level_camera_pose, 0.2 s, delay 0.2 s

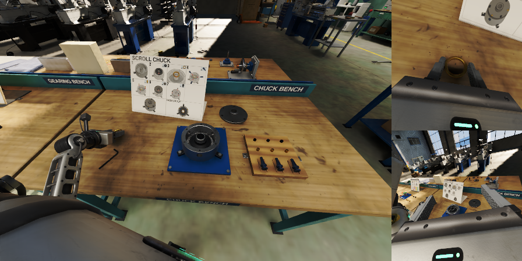R 357 -60 31, -47 7 88, 88 -1 47, 110. L -386 467 424, 10 59 80, 99 0 -12, 53. Base. Head 19 47. Camera 493, 0 73 68, 100 0 0
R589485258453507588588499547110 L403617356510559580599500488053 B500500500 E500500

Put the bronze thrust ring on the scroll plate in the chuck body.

L419607353523559578596499473043 E500499
